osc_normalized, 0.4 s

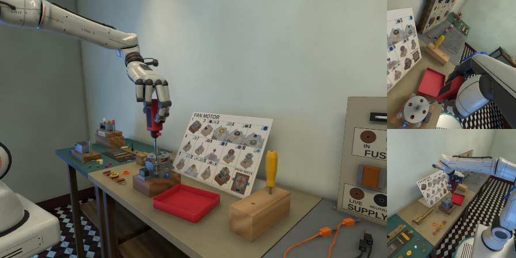R 486 -188 275, -3 -2 -100, -21 -98 3, 35, tips 20 38 176, 34 94 178, 9 95 178, -15 61 79, -32 60 72. Base. Camera -80 -742 366, 81 56 -17, 57 -82 -1

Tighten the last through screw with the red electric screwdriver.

[-0.005, 0.001, -0.052, 0.000, 0.000, 0.000, 0.71, 0.000, 0.000, 0.000, 0.000, 0.000, 0.000, 0.000, 0.000, 0.000, 0.000, 0.000, 0.000, 0.000, 0.000, 0.000, 0.000, 0.000, 0.000]
